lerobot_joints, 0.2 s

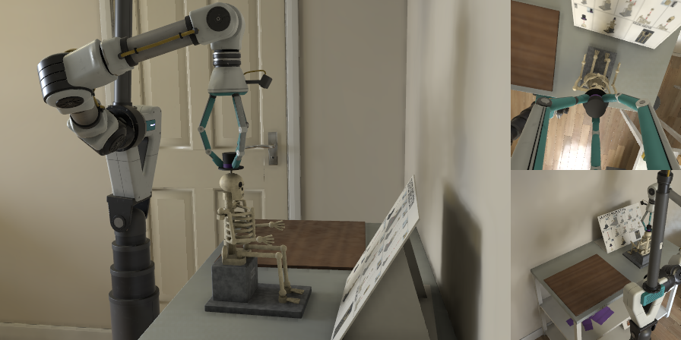R joints 148 64 -126 81 -72 106 -65, 504 -444 314, 1 -1 -100, -23 -97 0, 27, tips 0 -21 199, 17 10 199, -18 10 199. Torso joints 292. Camera 897 -1583 485, -28 95 -16, 96 28 -3
{"j1.pos": 148.1, "j2.pos": 64.5, "j3.pos": -126.5, "j4.pos": 80.6, "j5.pos": -72.4, "j6.pos": 105.8, "j7.pos": -65.3, "grip.pos": 16, "thumb_x.pos": 0.0, "thumb_y.pos": -20.7, "thumb_z.pos": 198.8, "index_x.pos": 16.9, "index_y.pos": 9.7, "index_z.pos": 199.1, "middle_x.pos": -17.5, "middle_y.pos": 9.9, "middle_z.pos": 198.9, "t1.pos": 292.4}

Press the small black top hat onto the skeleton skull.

{"j1.pos": 147.9, "j2.pos": 64.6, "j3.pos": -126.5, "j4.pos": 80.9, "j5.pos": -72.5, "j6.pos": 105.6, "j7.pos": -65.1, "grip.pos": 7, "thumb_x.pos": 0.0, "thumb_y.pos": -10.3, "thumb_z.pos": 195.7, "index_x.pos": 3.6, "index_y.pos": 0.2, "index_z.pos": 193.6, "middle_x.pos": -4.4, "middle_y.pos": 2.4, "middle_z.pos": 194.5, "t1.pos": 292.4}
